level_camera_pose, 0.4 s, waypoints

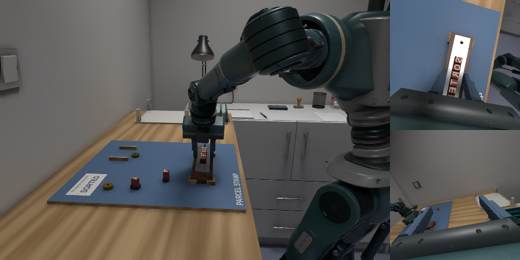R 295 45 1153, -100 7 -1, -1 4 100, 110. L 28 309 798, 3 93 38, 100 0 -7, 37. Base. Camera 363, 0 29 96, 100 -1 0
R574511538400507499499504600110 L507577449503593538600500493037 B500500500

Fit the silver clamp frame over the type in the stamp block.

L507577449503593538600500493050
